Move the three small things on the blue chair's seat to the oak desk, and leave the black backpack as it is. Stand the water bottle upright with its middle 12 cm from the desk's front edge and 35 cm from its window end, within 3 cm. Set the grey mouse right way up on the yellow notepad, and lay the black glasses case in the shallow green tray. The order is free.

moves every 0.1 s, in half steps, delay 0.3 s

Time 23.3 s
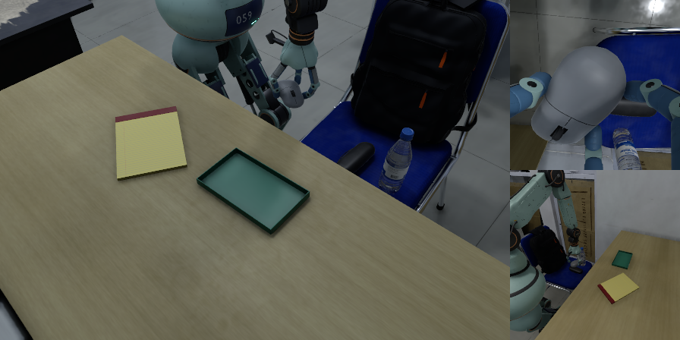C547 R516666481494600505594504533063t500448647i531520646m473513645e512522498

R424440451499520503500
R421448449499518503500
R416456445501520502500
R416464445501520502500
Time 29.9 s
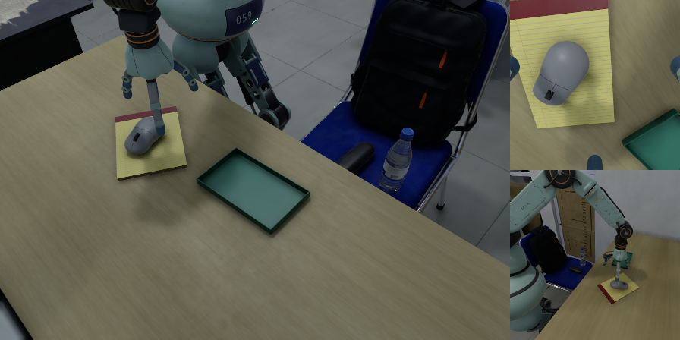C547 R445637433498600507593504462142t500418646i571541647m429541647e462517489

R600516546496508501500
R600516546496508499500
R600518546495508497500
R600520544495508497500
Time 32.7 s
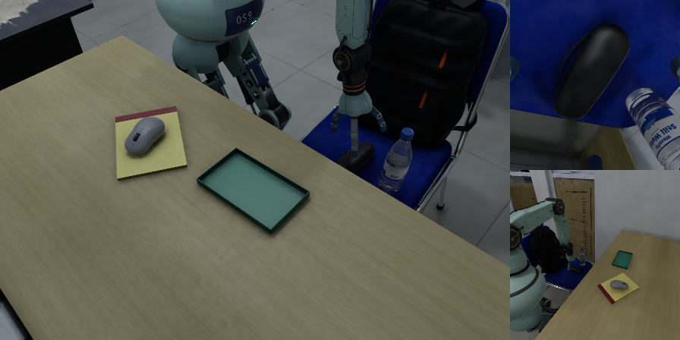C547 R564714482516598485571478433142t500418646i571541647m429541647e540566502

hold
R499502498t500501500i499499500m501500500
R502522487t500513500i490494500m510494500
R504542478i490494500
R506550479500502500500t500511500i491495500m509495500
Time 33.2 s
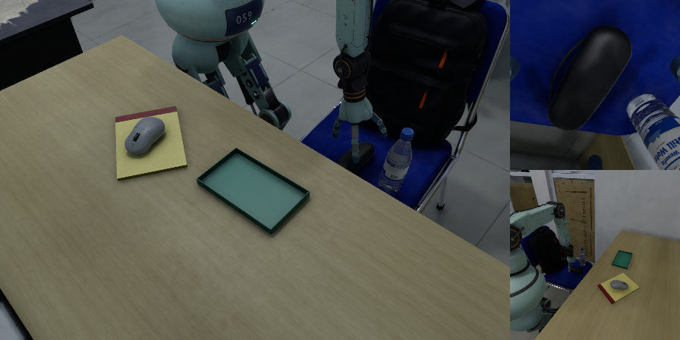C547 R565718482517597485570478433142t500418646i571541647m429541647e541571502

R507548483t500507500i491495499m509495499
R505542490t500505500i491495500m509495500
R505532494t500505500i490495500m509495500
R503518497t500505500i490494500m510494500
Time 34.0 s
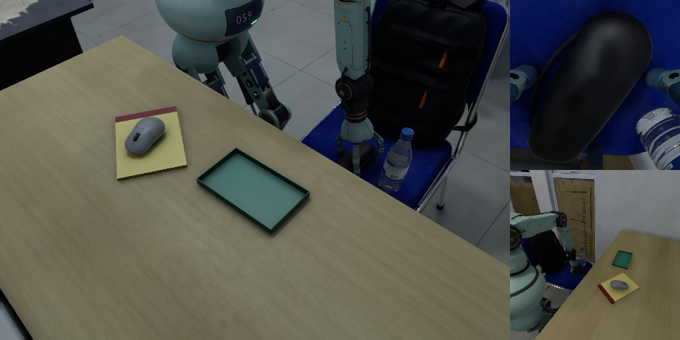C547 R566731477516598485570478432105t500435646i550529647m449529647e539587501

Rt500500501i499499500
R501500497t500503500i492495499m509494499
R502498499t500509500i485491498m516490497
R500498500t500513499i482489497m518488496
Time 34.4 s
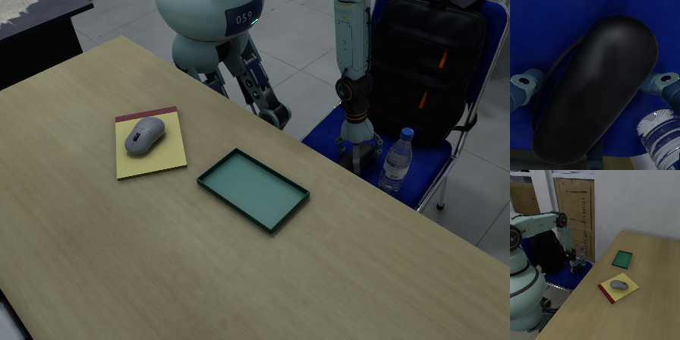C547 R566732477516598486570479432090t500443646i545526647m456526647e539587501

Rt500514499i488492498m514490497
R500498500t500520498i489491497m514486496
Ri491491498
Rt500518499i491490498m513485497
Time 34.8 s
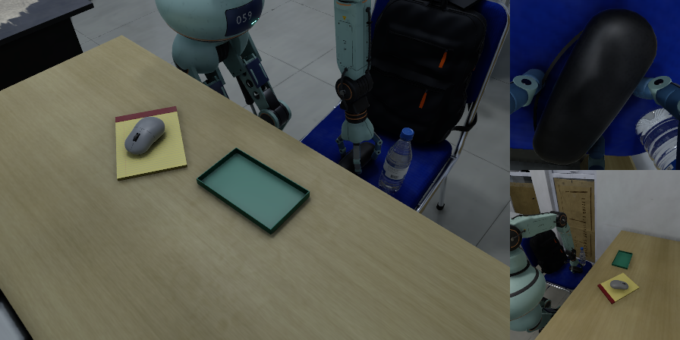C547 R567732477516598485570478432080t500443647i536523646m463524646e539587501

Rt500516499i491489497m512484496
hold
R500482500i492489497m511483496
R500458500
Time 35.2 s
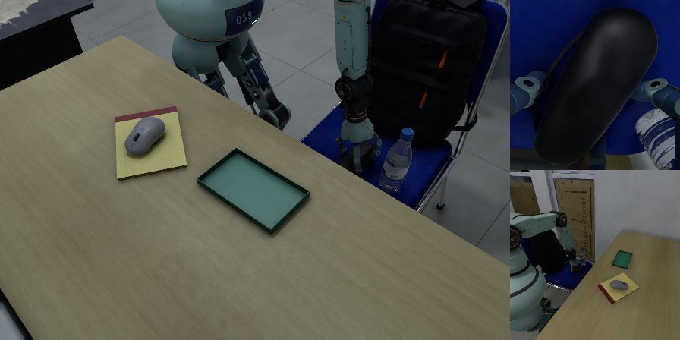C547 R567731477516597485570478432076t500445646i534523646m464524646e539586501

R499434496500504500500
R496422495502510499500i493489498m511483496
R493408490504518501500
R484404484506524500500i494489498
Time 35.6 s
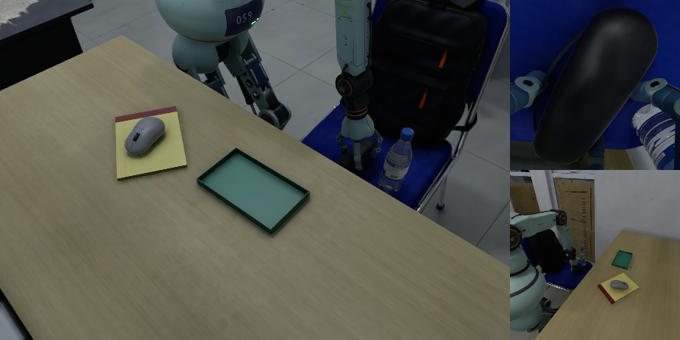C547 R567727477517597485570477432076t500445646i534522646m464523646e539582501

R478398477508528500500
R472400471508528500500
R468400464508530500500i495489498m510483496
R465404463507530502500
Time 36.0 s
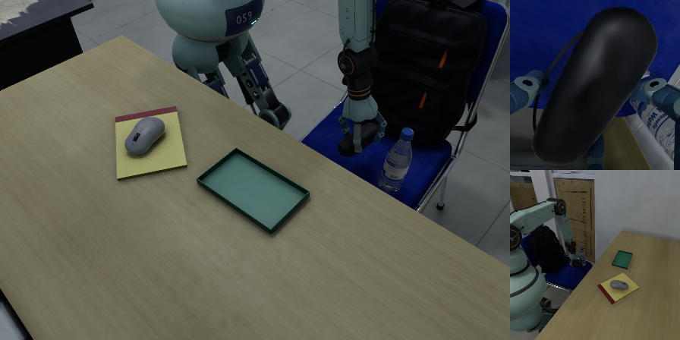C547 R565708474515598485561479423076t500444646i534522646m464522646e538563500

R463406461507528502500
R462406458507528502500i496488498m510484496
R458408454506530500500
R455412451504530501500
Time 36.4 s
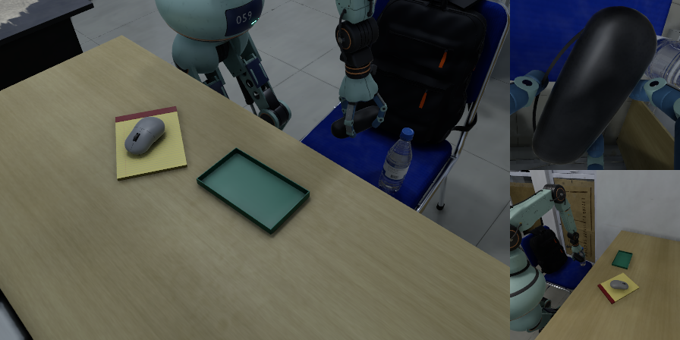C547 R558687468512598487542483411076t500444646i534521646m464522646e530544498

R452418446505530503500
R448424441507530502500
R443434438507528502500i497488498
R439440433505528503500
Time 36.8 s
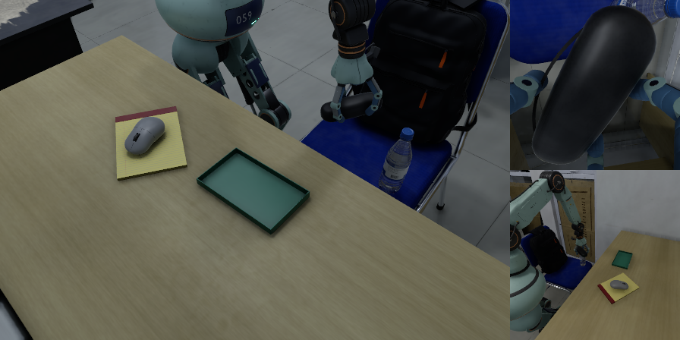C547 R549667458510599489522487403076t500444646i535521646m464521646e520528499

R436450430505530503500
R435456426505530503500
R432464423503530501500
R429472422503528501500
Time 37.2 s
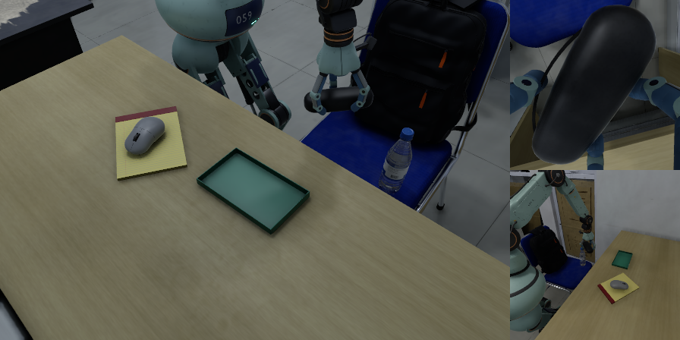C547 R537652445506599492500492400076t500443646i535520646m464521646e509521497

R427478420504530501500
R427486420505530503500
R427490420503528503500
R427490422503528501500
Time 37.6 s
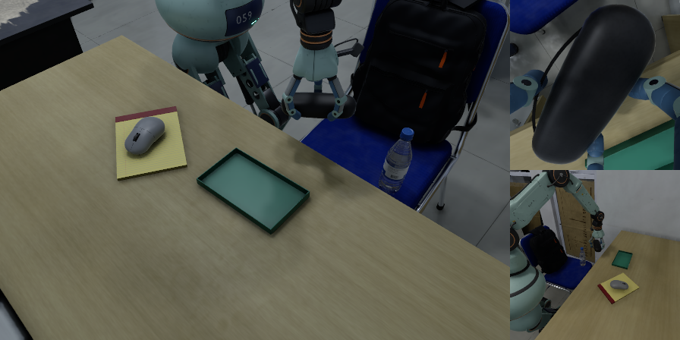C547 R522644429503600494478495403076t500443646i535520646m464521646e500521492

R430492423502528499500
R430496423502528499500
R434504429503526501500
R439514433503524501500
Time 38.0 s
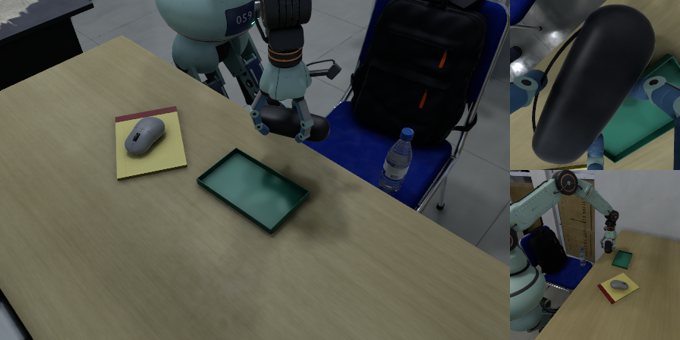C547 R506641411501600497457498410076t500443646i535520646m464521646e492530484

R452528446500520500500
R467538462500514500500
R481542479500510500500
R491542490500506500500
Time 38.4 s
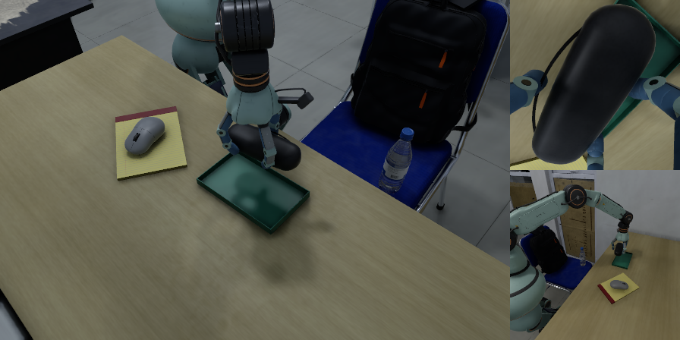C547 R491642396501600500440500420076t500443646i535520646m464521646e484545475

R497528497498504501500
hold
R502500499
hold
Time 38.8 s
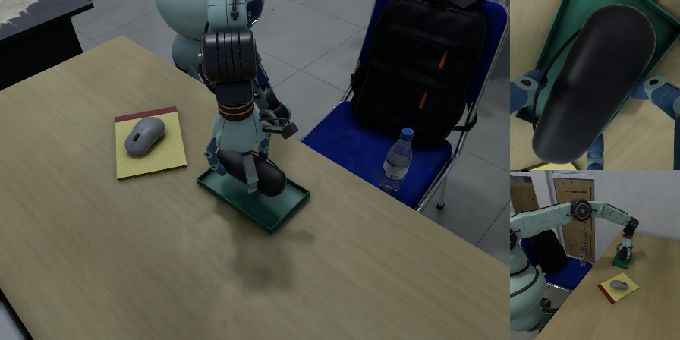C547 R486651390501600500433501425076t500443646i535520646m464521646e480558472

hold
R500502500
R500508500500502500500
R500510500500504500500
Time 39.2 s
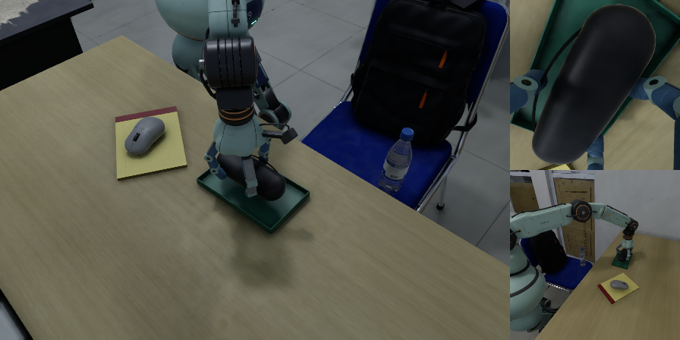C547 R486652390501600500433500426076t500443646i535520646m464521646e480558472

R499510498500504500500
R497510499t499518499i498489498m510485496
R498512501500502500500
R500512500
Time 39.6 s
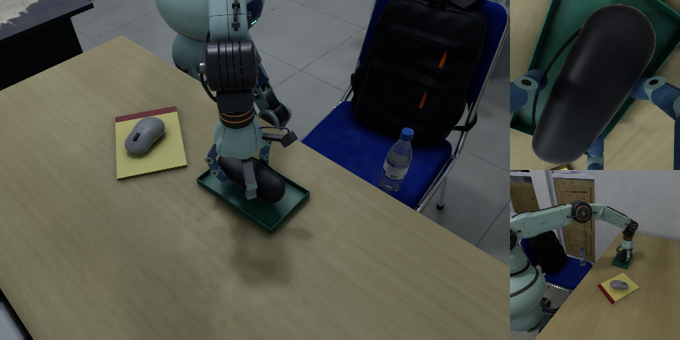C547 R486654390500600500431500427076t500443646i535520646m464521646e480559471

R500512500
R500510500
R500510500
R500512500
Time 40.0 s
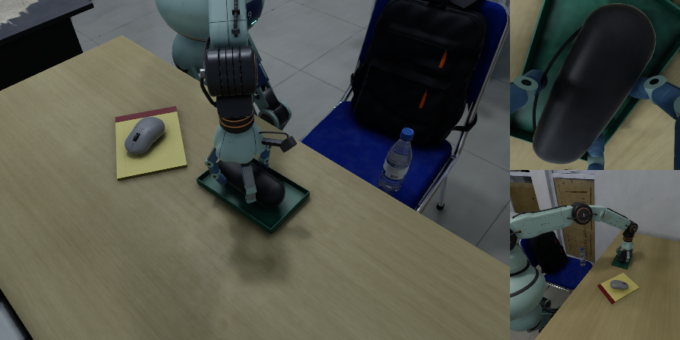C547 R486656390500600500431500428077t500443646i536520646m465522646e480561471

R500510500
R500510500
R500510500
R500498500
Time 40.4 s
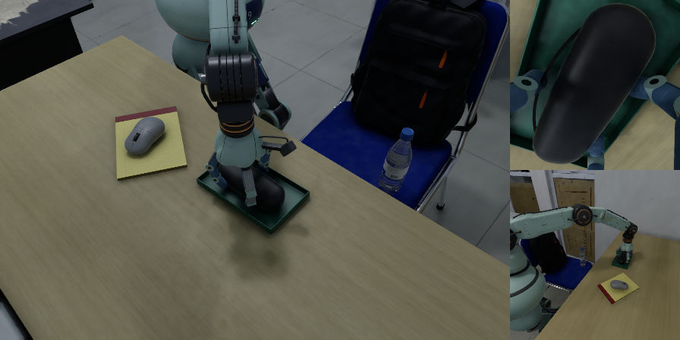C547 R486659390500600500431500428077t500443646i536520646m465522646e480563471

hold
hold
hold
hold
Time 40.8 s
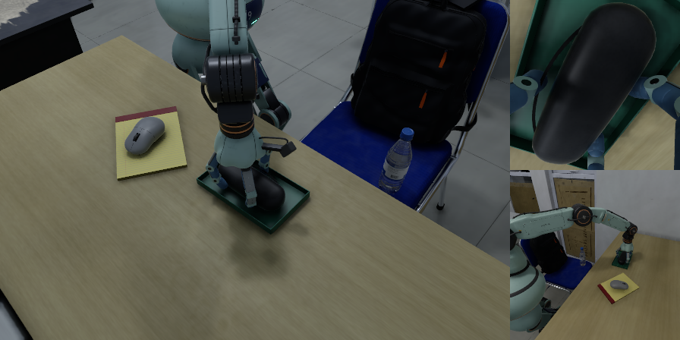C547 R486659390500600499431500428076t500443646i536520646m465521646e480564471

R500500500
Rt499514500i496494500m507489498
Rt500505500i499497500m502496500
Rt500499500i501500500m499500500
Rt500497500i503501500m497501500
Rt500496500i505502500m495501500
Rt500490500i521512500m478510500
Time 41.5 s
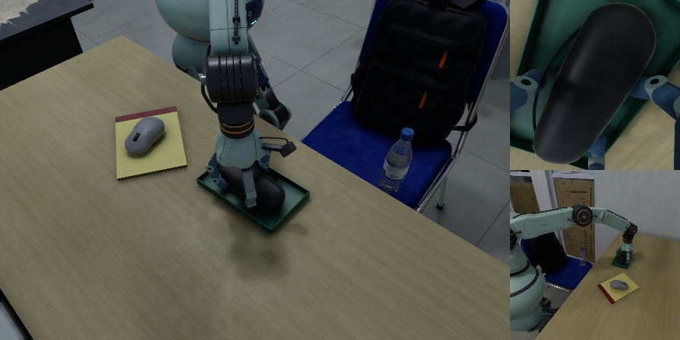C547 R486659390500600499431500428078t500442646i536520646m465523646e480564471

Rt500489500i524514499m475511499
Ri516510499m482509499
Rt500500501i504503499m495503499
Rm502499500
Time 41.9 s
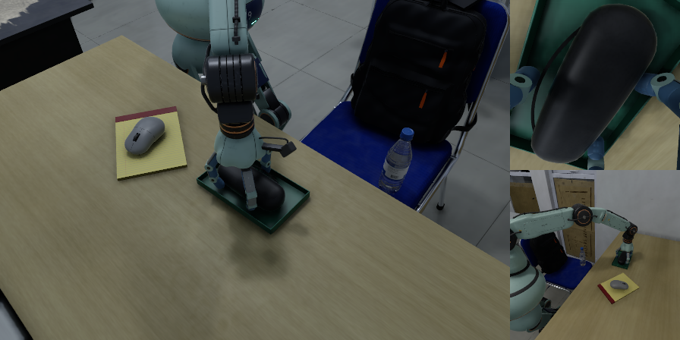C547 R486659390500600499431500428100t500434646i547526647m454528647e480564471

Rt500501500i500503500
hold
R500496500
R500482500
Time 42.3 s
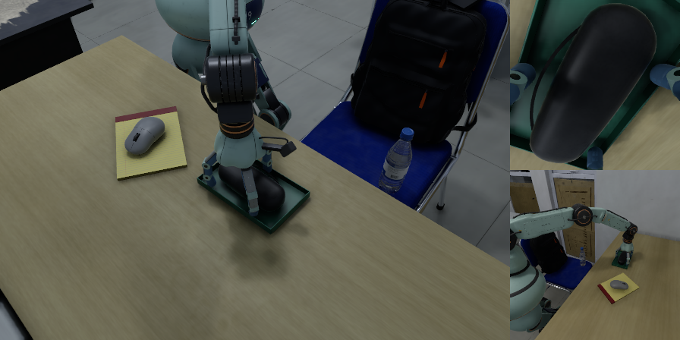C547 R486659390501600500431500428115t500432647i556531646m444533646e480564471

R501464502t500501500
R503448503t500503500
R506438506498500501500i500499500
R522432516
R541432531496500501500
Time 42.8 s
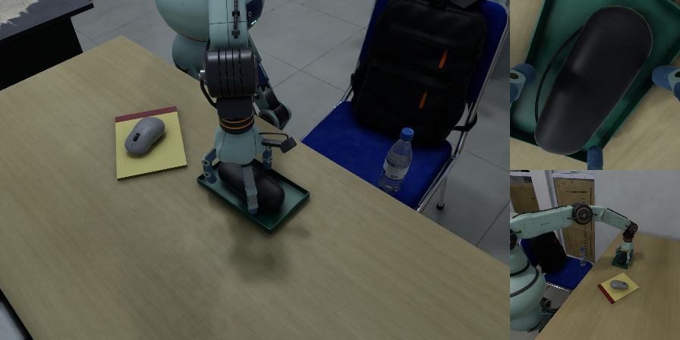C547 R486655390501600499431500428115t500433647i556533646m444532646e480561471

R562456550496500501500
R576484562496500499500
R584508566494500500500
R588520567493500498500
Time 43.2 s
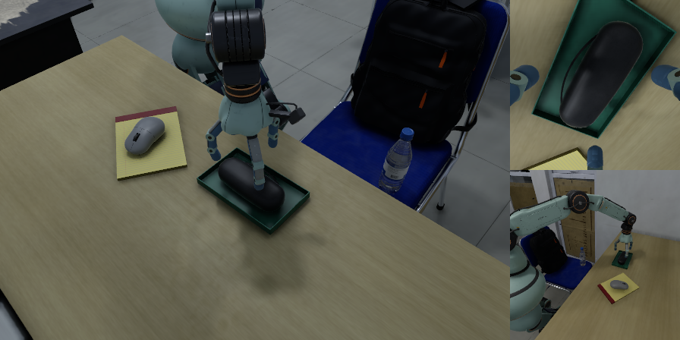C547 R491641394500600497431498428113t500435647i556532646m444532646e483545475

R586524567493500498500
R586522567492500496500
R585522565494500494500
R585524565494500494500
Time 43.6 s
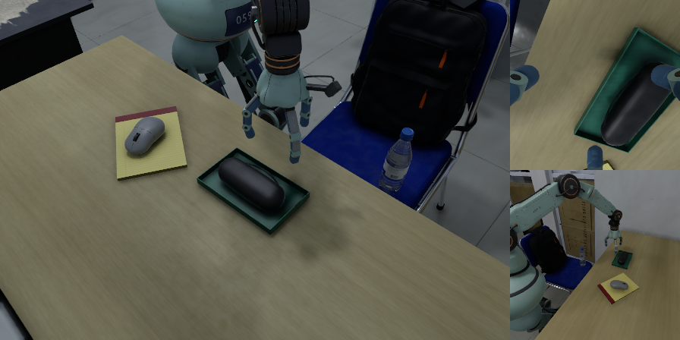C547 R508641407500600492431495428113t500435647i556532646m444532646e493531483

R583522564494500494500
R584522566494498494500
R584520566493498492500
R586522567495500489500
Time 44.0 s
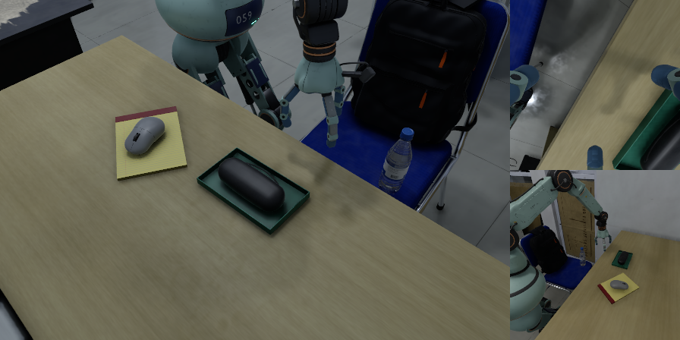C547 R527647422504599486430493429113t500435647i556532646m444532646e503526490

R584520566495500489500
R584520566495498489500
R585522565496498489500
R585524565498498488500
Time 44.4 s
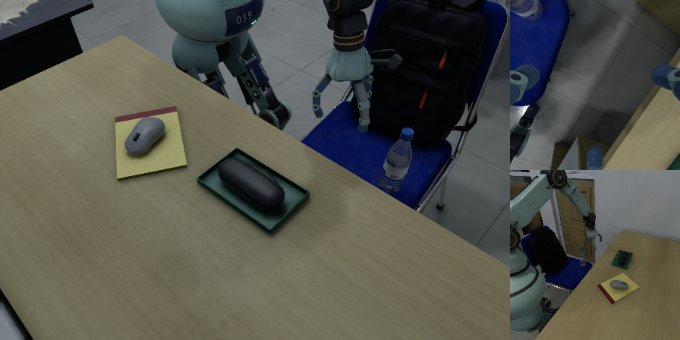C547 R545651436510598481430493428113t500435647i556532646m444532646e512524497

R579530557499498490500
R576540549497498490500
R565548534497498490500
R550552520498498492500
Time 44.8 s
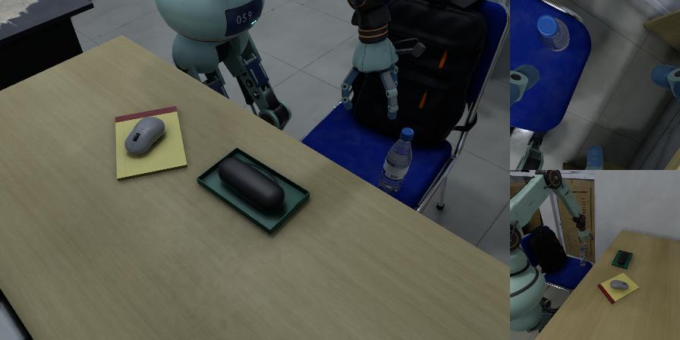C547 R564656450518596478431496428113t500435647i556532646m444532646e521525502

R535554506
R522548497
R511532496499500498500
hold
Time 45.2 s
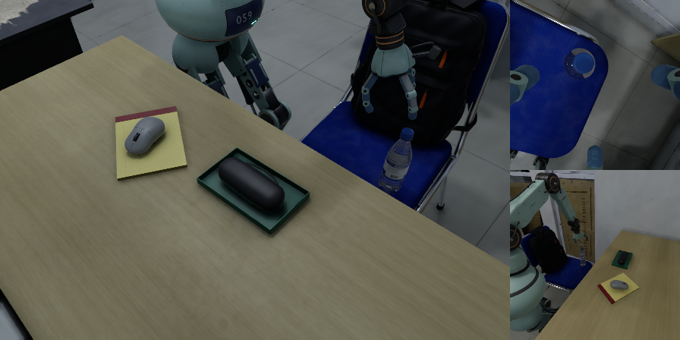C547 R578666457524594477432499427113t500435647i556532646m444532646e530533504

hold
hold
R505524494t500505500i494497500m506496500
R511546488503500501500t500511500i489494500m511493500
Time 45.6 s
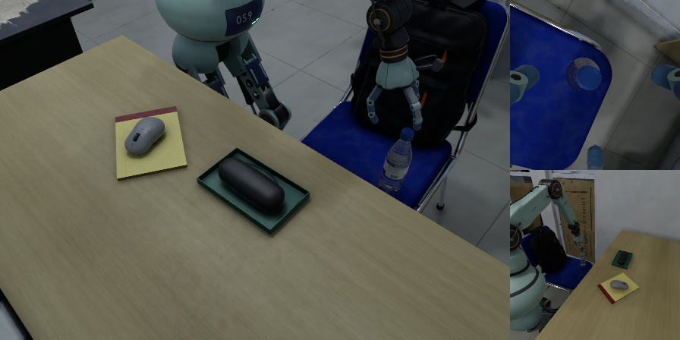C547 R581673457525594477432500427113t500435647i556532646m444532646e533540503

R513554488t500511500i489494500m511493500
R511546488t500508500i489494500m511494500
R508538491t500505500i489494500m511494500
R506532494t500504500i489494500m511494500
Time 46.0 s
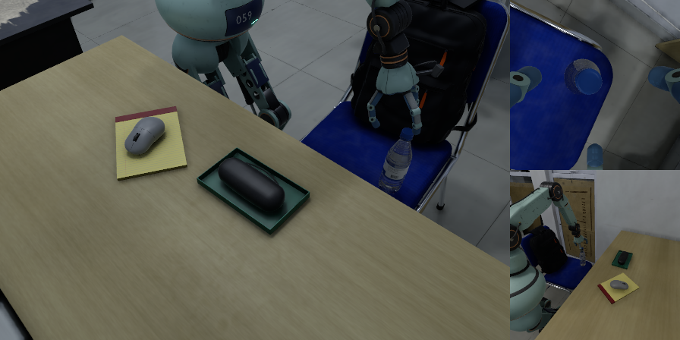C547 R582677456524594477432500427103t500440647i552530646m449529646e534545502

R505518496t500505500i490494500m511494500
Rt500508500i495497500m504498500
R500500500t500512500i496497500m504498500
Rt500512500i497498500
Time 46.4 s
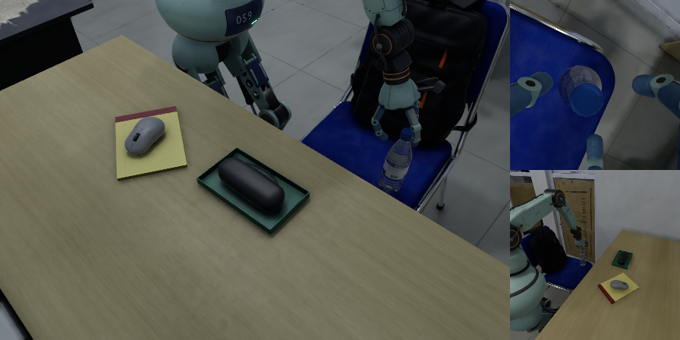C547 R584686454524594478432500427078t500449647i539523646m462522646e536554500

Rt500501500i496497500m505497500
Rt500504499i494496499m506496499
Ri496498502m504498502
Ri496498501m504498501
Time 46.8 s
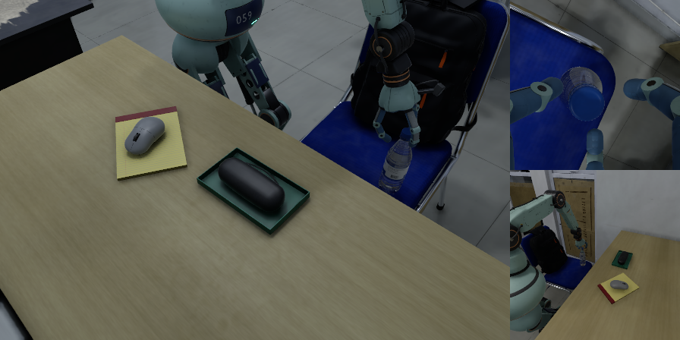C547 R585687453524594478432500427061t500460647i533519646m468519646e536554500

Ri496498501m504498501
Ri494497500m505497500
Ri494497500m506497500
Ri494497500m506497500
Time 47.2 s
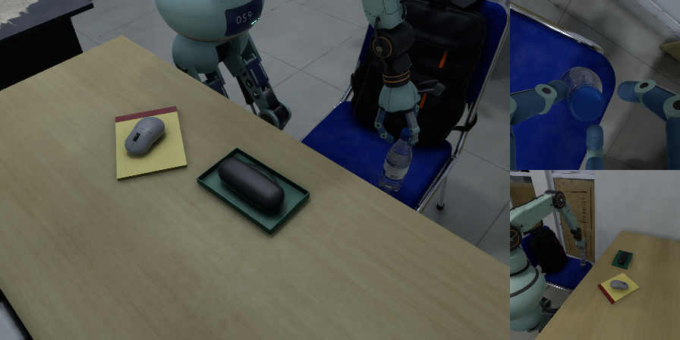C547 R585687453524594478432500427051t500464646i528516647m472516647e536554500

Ri494496499m506496499
Ri493496499m506496499
Ri493496498m507496498
Ri493496498m507496498
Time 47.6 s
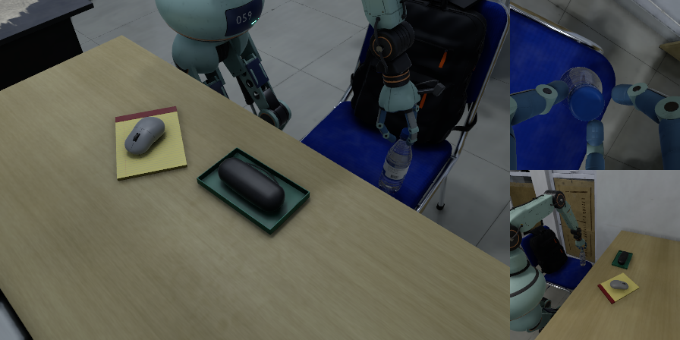C547 R585687453524594478432500427042t500464646i522513648m478513647e536554500

Ri493496498m507496498
Ri494496498m506496498
Ri493496498m506496498
Rt500499501i497498499m502499500
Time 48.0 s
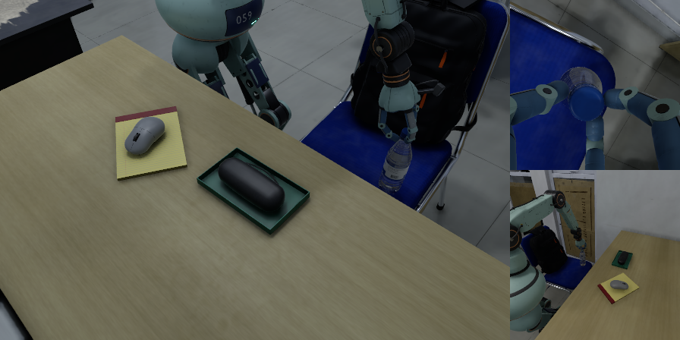C547 R585687453524594478432500427030t500464646i515509646m486508646e536554500

Rt500503500i498500499m501500500
Rt500509498i492496495m507497496
Rt500514496i486493492m513493492
Rt500513496i485491491m514492491
